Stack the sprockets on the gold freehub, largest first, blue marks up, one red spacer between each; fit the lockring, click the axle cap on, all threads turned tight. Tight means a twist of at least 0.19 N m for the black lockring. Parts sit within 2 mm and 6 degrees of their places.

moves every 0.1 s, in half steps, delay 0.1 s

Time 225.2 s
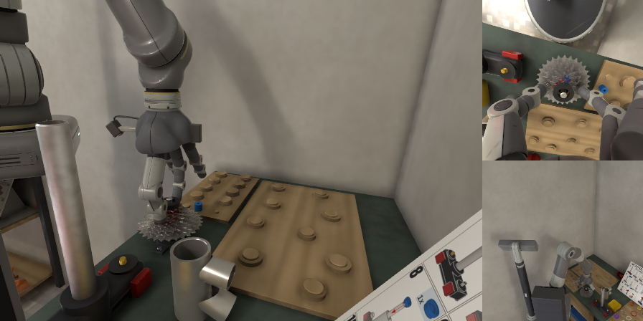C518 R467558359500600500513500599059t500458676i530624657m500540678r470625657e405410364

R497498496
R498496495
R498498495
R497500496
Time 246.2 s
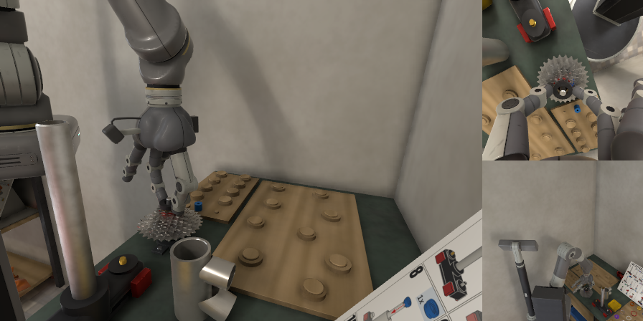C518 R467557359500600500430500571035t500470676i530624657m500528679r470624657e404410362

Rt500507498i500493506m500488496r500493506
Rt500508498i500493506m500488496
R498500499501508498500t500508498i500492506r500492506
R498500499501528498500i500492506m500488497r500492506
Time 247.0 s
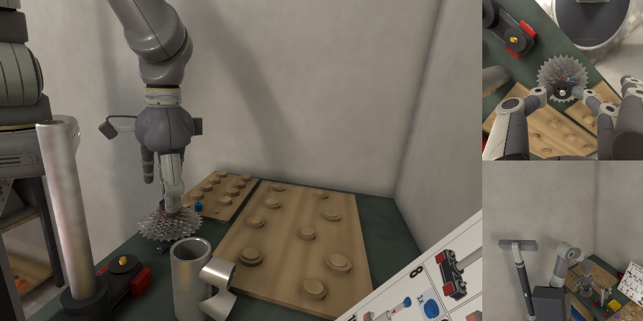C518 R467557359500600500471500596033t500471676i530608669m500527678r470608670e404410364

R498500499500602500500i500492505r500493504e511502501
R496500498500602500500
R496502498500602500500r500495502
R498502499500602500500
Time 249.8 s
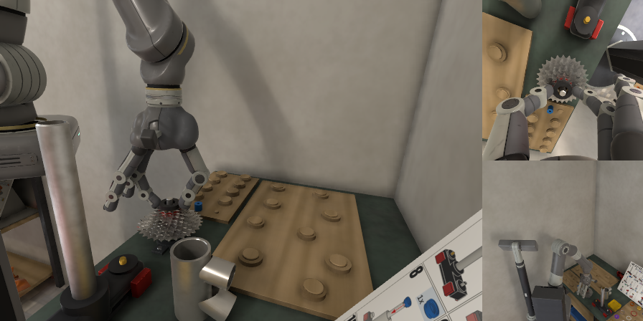C518 R467557359500600500400500505035t500470676i530599675m500528678r470594677e407410376

Rt500496500m500503500
Rt500496500m500504500
Ri500506497r500507497
Ri500514491r500517491
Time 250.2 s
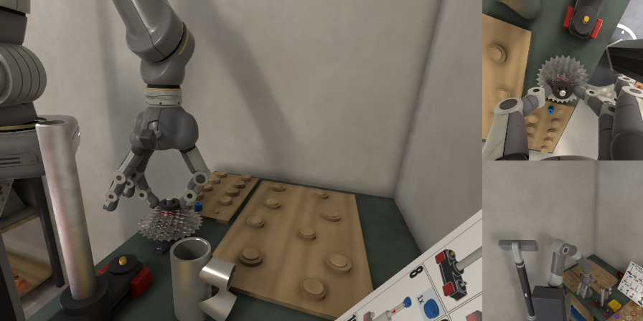C518 R467557359499600500400499506042t500466676i530600675m500531678r470595677e407410376

R498500499501490498500i500514491r500523486
R498500499501470498500i500512491r500519487
R498502499500446500500i500512490r500512491
R498502499500422500500i500510492r500507494
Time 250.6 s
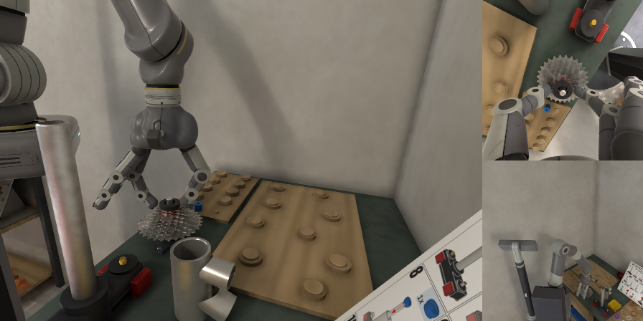C518 R467556359500600500401500489044t500465676i530615665m500533678r470618663e407410376

R498502499500406500500i500507494r500505496
R496500498500400500500
R498500499500398500500i500501499r500503497
R498502499500398500500i500501499
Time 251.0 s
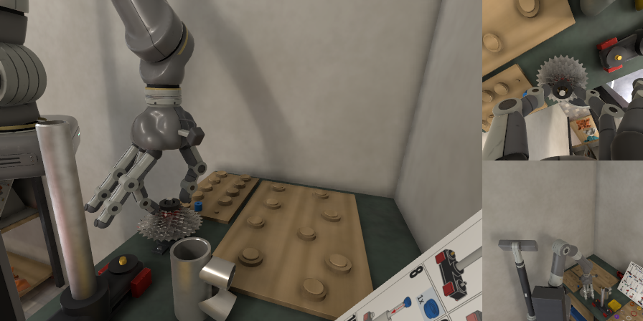C518 R467556359500600500432500426044t500465676i530624658m500533678r470624658e407410375

R498502499500400500500r500501499
R498502499500400500500
R498500499500400500500e508502484
R498500499502400501500
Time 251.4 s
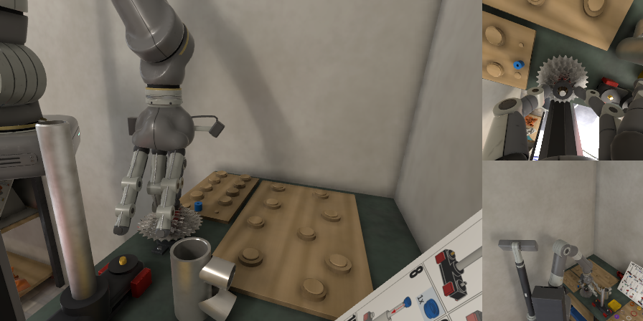C518 R467557359500600499504499400044t500465676i530624657m500533678r470625657e406409373

R496502498502400501500
R498502499500400500500
R498500499501400498500
R498500499500400500500
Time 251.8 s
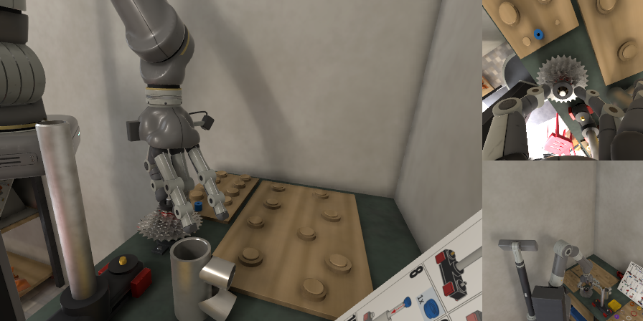C518 R467557359500600499573500432044t500465676i530624657m500533678r470625657e406409371

R496502498500398500500
R498502499500398500500
R498500499500400500500
R498500499502400501500
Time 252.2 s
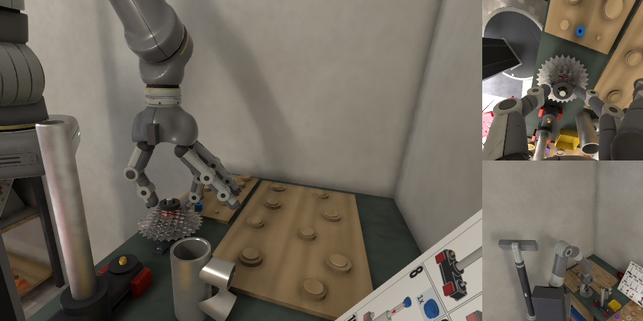C518 R467557359500600499600500503044t500465676i530624657m500533678r470625657e405409369

R498502499502400501500
R499502497500400500500
R496500498500400500500
R496500498500400500500
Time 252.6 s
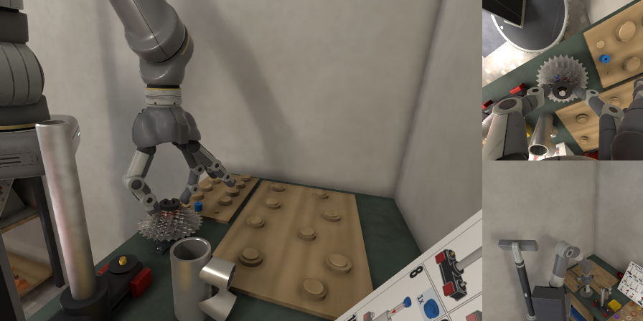C518 R467557359500600500569500572044t500465676i530624657m500533678r470625657e405409367

R498502499500398500500
R498502499500398500500e507506479
R498500499500400500500
R496500498500402500500
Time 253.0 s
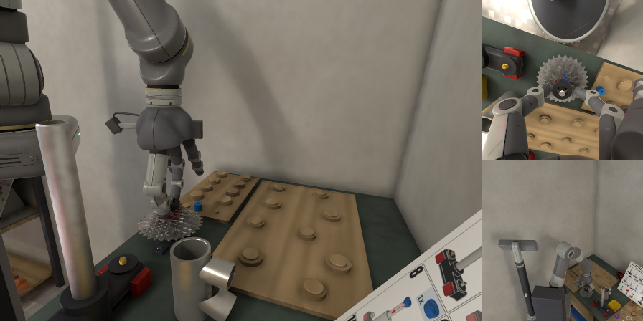C518 R467557359500600500498500600044t500465676i530624657m500533678r470625657e404410365

R498500499500400500500
R498502499500402500500t500505500m500495500
R498500499502420501500
R498500499502446501500t500505500m500495500
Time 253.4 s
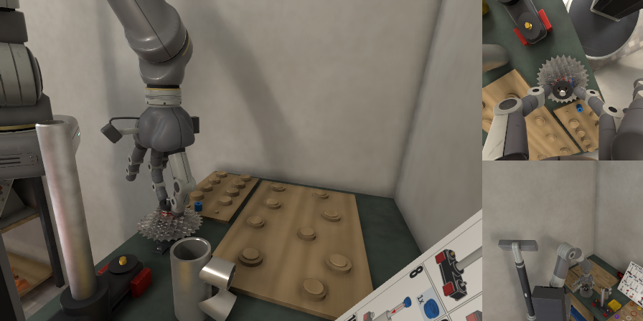C518 R467557359500600500430500572040t500467676i530624657m500530678r470625657e404410362

R498500499500490500500t500502500m500499500
R498500499500534500500t500504499i500498502m500493498r500498502
R496502498501568498500t500508497i500495505m500486495r500493506
R496502498501590498500t500512496i500493506m500482494r500493506
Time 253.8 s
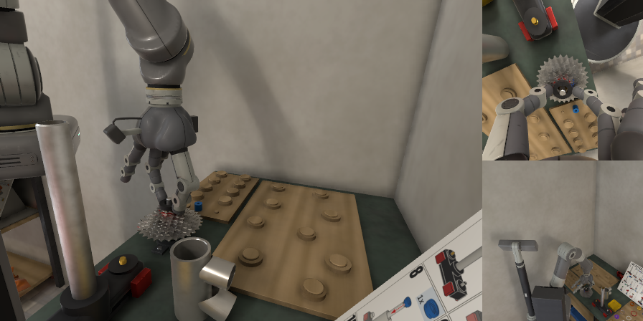C518 R467557359500600500433499574035t500470676i530623658m500528678r470624658e404410362

R498500499500598500500i500492506r500492506
R498500499499598502500i500492506m500482495r500492506
R496500498500598500500i500492506r500492506
R496500498500598500500i500492505m500483495r500492505
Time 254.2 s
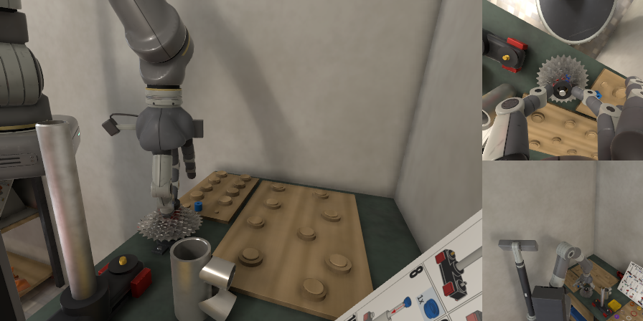C518 R467557359500600500501500600033t500471675i530614665m500527678r470614666e404410364

R496500498500598500500i500492505r500492505
R498500499500598500500i500492505r500492505
R496500498500598500500i500492505r500492505
R496500498500598500500i500492504r500493504
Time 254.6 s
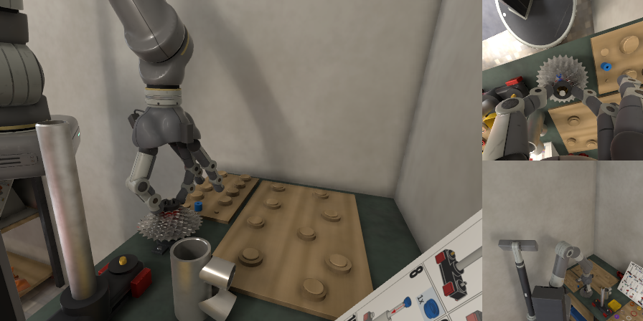C518 R467557359500600500570500572033t500471675i530604672m500527678r470604672e405410367

R497500501500598500500
R497500501500598500500
R498500499500598500500i500497501r500498500
R498500499500598500500
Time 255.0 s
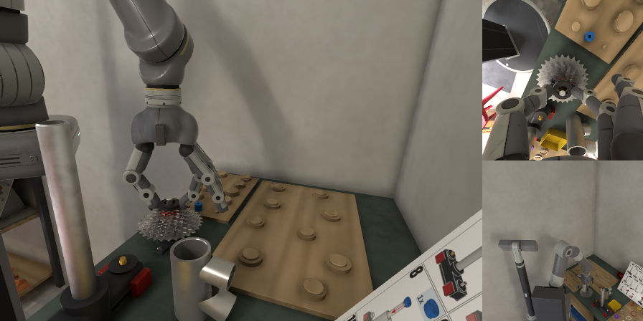C518 R467557359500600500600500504033t500471675i530597675m500527678r470599675e405410369

R497500501500598500500i500498501r500498501e512502499
R497500501500598500500r500497501
R498500499500598500500
R497500501500594500500
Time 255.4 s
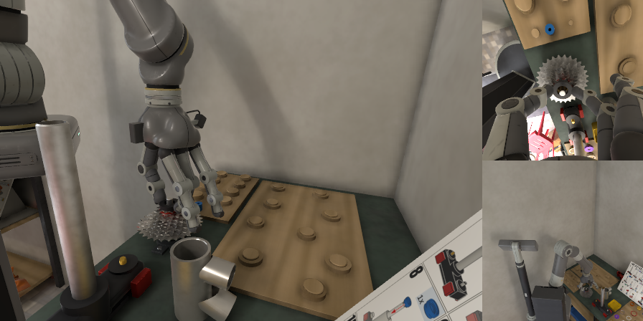C518 R467557359500600500575500434033t500471675i530595676m500527678r470595676e406409370

R498500499500578500500
R498500499500556500500
R498500499500528500500
R498500499500508500500
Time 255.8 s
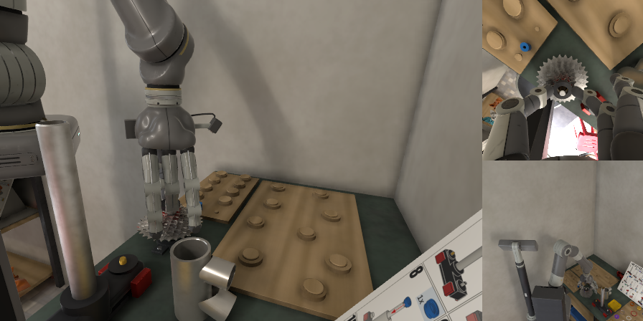C518 R467557359500600500533500405033t500471675i530595676m500527678r470594676e406409372

hold
hold
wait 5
R498500499500518500500t500516495i500501500m500475491r500502500
R498500499500538500500t500518494m500472489r500501500
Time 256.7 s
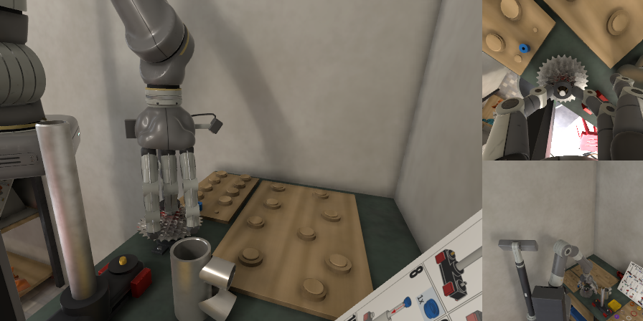C518 R467557359500600500532500405033t500471675i530595676m500527678r470594676e406409372

R498502499500556500500t500519494i500499500m500471489
R497502501501568498500i500499500
R497502501501562498500
R498504499500548500500
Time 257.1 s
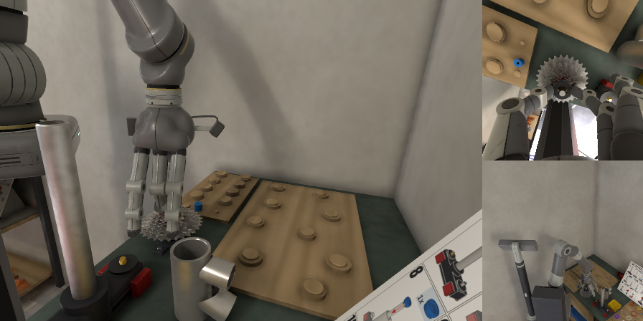C518 R467557359500600500492500400032t500471675i530594676m500526678r470595676e406409373

R500504500500542500500
R498504499500540500500
R498504499500540500500
R498504499500540500500
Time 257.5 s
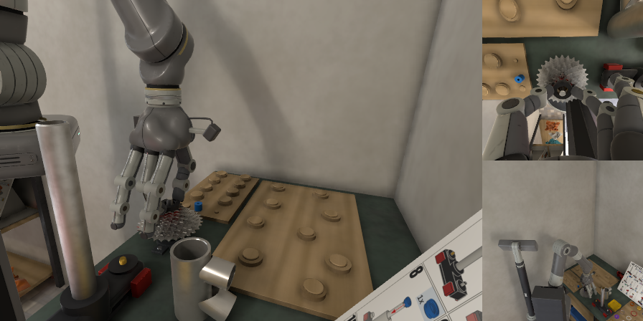C518 R467557359500600500459500409032t500471675i530595676m500526678r470595676e406409374

R498504499500540500500
R498504499500542500500
R498504499502542501500
R498504499503540499500
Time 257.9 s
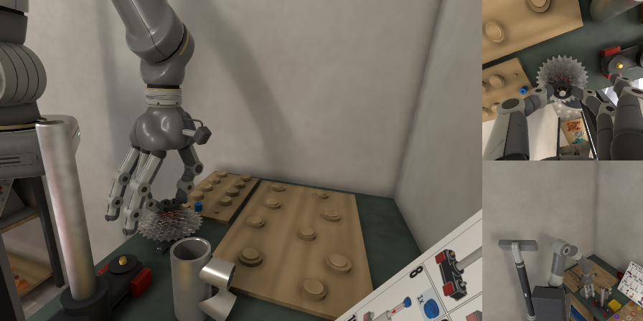C518 R467557359500600499432499426032t500471675i530595676m500526678r470595676e407409375

R498504499501540498500
R498504499500542500500
R498504499500542500500
R498504499500538500500
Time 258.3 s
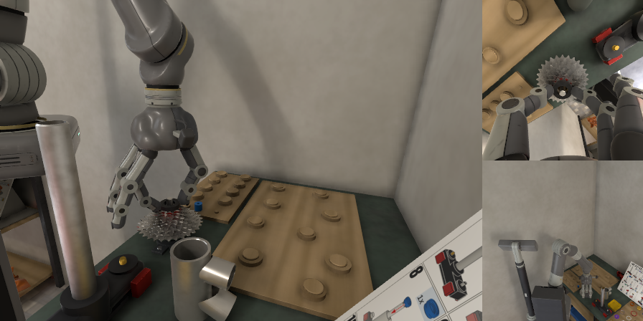C518 R467557359500600500413500450032t500471676i530595676m500527678r470595676e407410375

R497504501500524500500
hold
R496504503500502500500
hold
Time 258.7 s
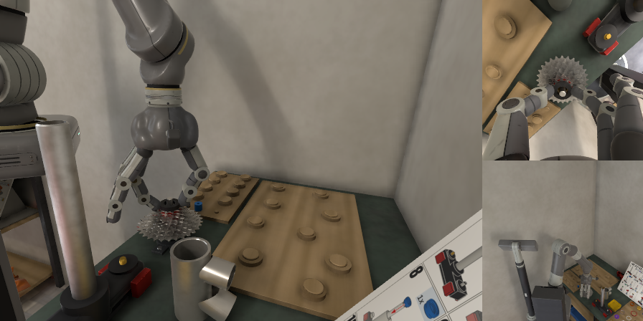C518 R467557359500600500406500467031t500472675i530595676m500526678r470595676e407409376

hold
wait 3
R497504501500502500500
R497504501500516500500
R497504501502532501500
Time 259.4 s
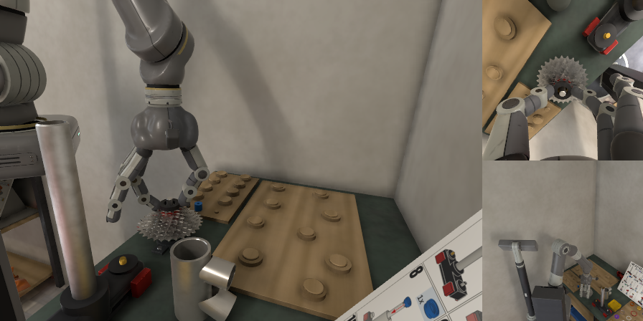C518 R467557359500600500405500470031t500472675i530595676m500526678r470595676e407409376

R497504501502538501500
R498504499500540500500
R498506499500540500500e513504500
R498506499500538500500
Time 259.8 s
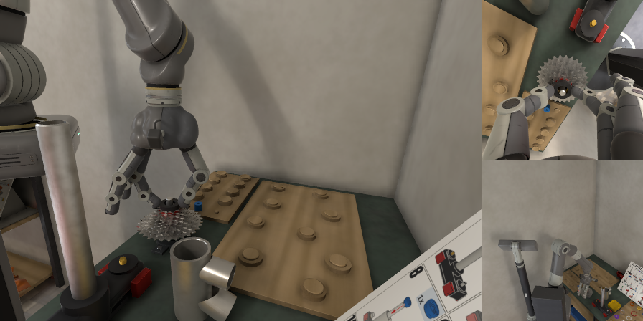C518 R467556359500600500400500498031t500472675i530595676m500526678r470595676e407409377

R498506499500524500500
hold
hold
R498504499t500514496m500477492
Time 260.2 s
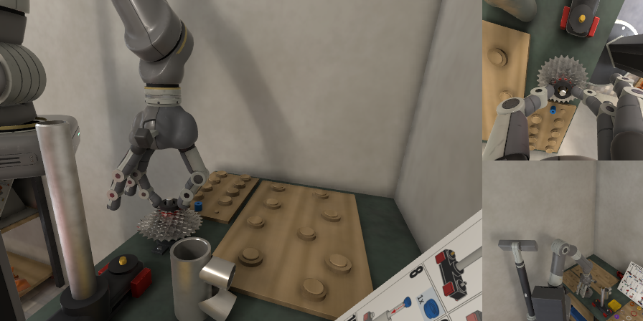C518 R467556359500600500401500511031t500472675i530595676m500527678r470595676e407409376

R497502501t500505499m500492498
R497502501t500499500m500501500
R497500501t500498500m500502500
R498498499t500497500m500503500
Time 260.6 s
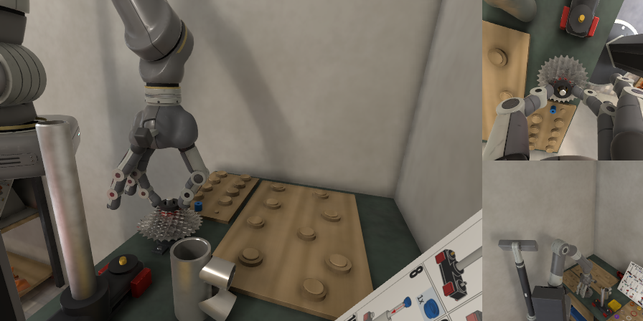C518 R467556359500600500401500512035t500470676i530595676m500528678r470595676e406409376

R498494499t500496500m500503500
R500482500t500495500i500515492m500504500r500514492
R499470502500498500500t500504500i500530481m500495500r500530481
R499472506500486500500t500505500m500494500
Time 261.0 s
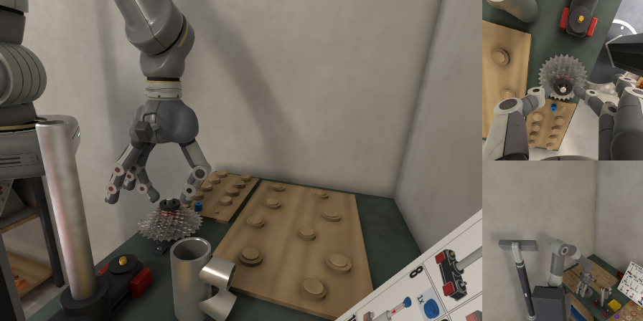C518 R467553359500600500401500512042t500466676i530603672m500532678r470603672e404409377

R502482510500472500500
R505490512500466500500t500501500m500498499
R502496513500464500500t500505499i500500499m500491498r500501499
R503498515500464500500t500502500i500501499m500499500r500502498
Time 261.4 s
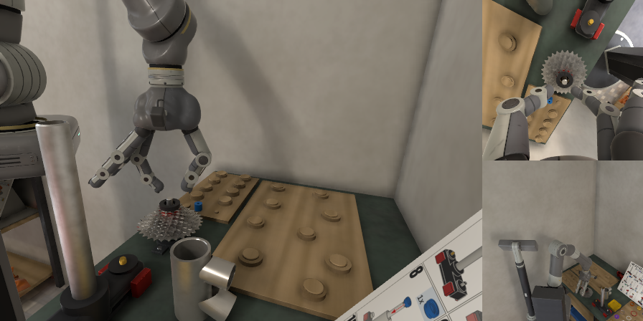C518 R468549362500600500400500491031t500471676i530624658m500525678r470622659e400408377

R503498515500466500500t500505499i500499501m500493498r500501499
R504500514500466500500t500500501i500501499m500503501r500504497
R504500514502464501500
R505502516502464501500r500502498
